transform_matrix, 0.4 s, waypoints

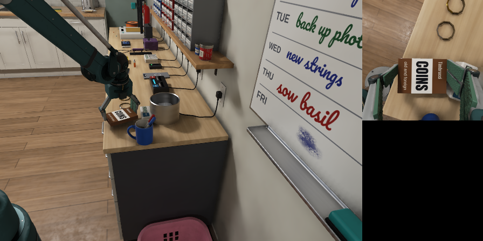R 699 98 49, 14 23 -96, 90 -42 3, 139. Camera -29 -674 676, 73 42 -54, 52 -85 5
matrix: 0.401 0.905 0.143 0.699 0.877 -0.424 0.226 0.098 0.265 0.035 -0.964 0.049; gripper: 0.139

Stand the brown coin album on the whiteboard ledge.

matrix: 0.336 0.929 0.153 0.699 0.927 -0.355 0.121 0.074 0.166 0.102 -0.981 0.138; gripper: 0.130
